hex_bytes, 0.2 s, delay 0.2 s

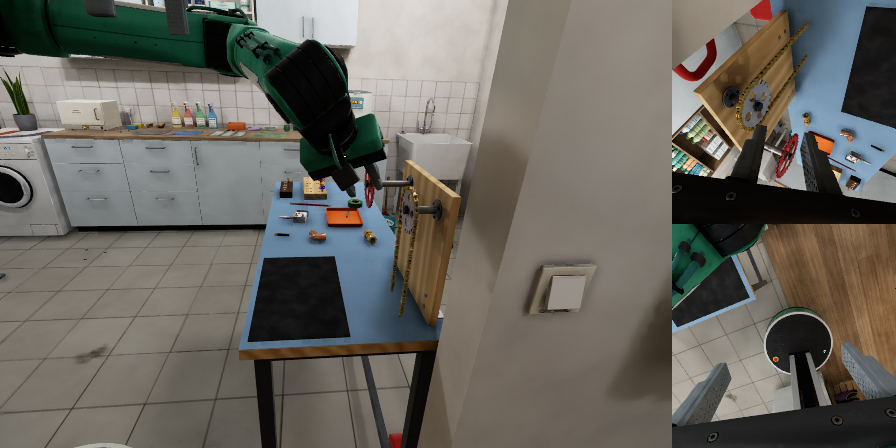R -189 -53 379, 0 100 0, -9 0 -100, 110. L 50 156 517, 40 71 57, -91 37 18, 34. Camera 1350, 1 40 92, 100 -3 0

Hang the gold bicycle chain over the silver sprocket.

8008008008008008000007F280780A800800800AFB
